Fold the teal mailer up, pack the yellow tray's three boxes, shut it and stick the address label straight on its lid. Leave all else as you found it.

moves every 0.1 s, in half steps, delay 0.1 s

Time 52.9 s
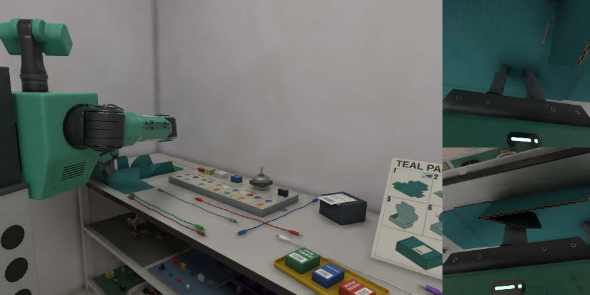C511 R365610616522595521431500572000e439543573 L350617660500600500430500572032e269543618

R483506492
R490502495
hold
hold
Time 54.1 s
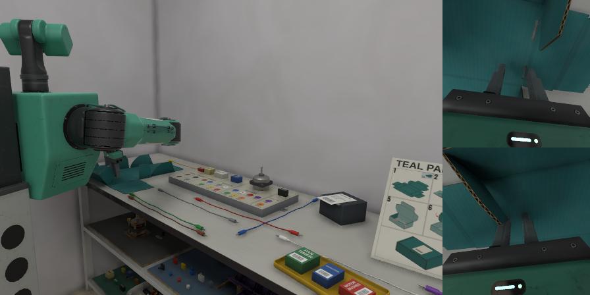C511 R374611627505600505430500572031e447548570 L347607665496600496430500572038e272537619

R527518507493500507500 L521496548487500515500
R512514501498500504500 L532502543486500517500
R504510498 L539506538489500515503
R500508498 L539508534489500515500
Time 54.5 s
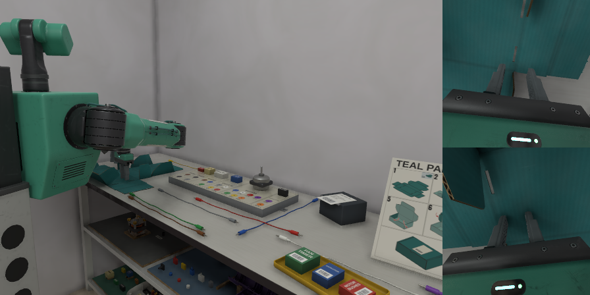C511 R379615629500600500430500572032e449550568 L352606675485598484430501572038e294538623

R500508498 L535508532489500513500
R500508496 L530506523493500511500
R500512496 L519504514495500508500
L509502507
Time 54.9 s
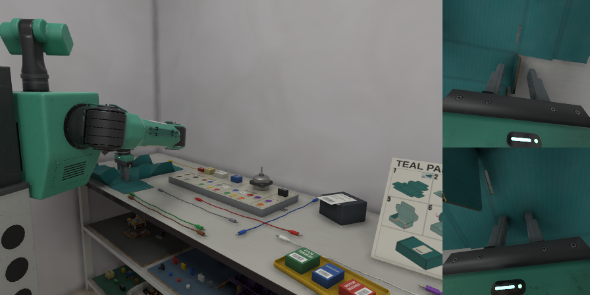C511 R379616629500600500430500572032e449551568 L359608682477595477430500571041e313540623

hold
hold
L498498498502500502460
hold
